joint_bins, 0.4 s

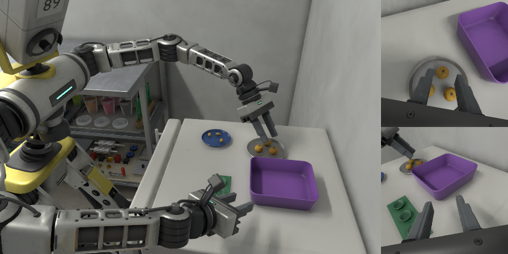R joints 93 47 -108 75 -17 28 -84, 632 -157 934, 52 76 -40, 85 -52 12, 38. L joints 95 28 -103 58 -77 45 -6, 690 146 915, 52 -35 -78, -55 -83 0, 36. Torso joints 331. Base. Camera 651 -635 1467, -22 80 -56, 97 24 -3

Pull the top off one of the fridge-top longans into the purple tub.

128 128 128 128 128 128 128 89 128 127 127 127 127 128 130 83 128 128 128 128
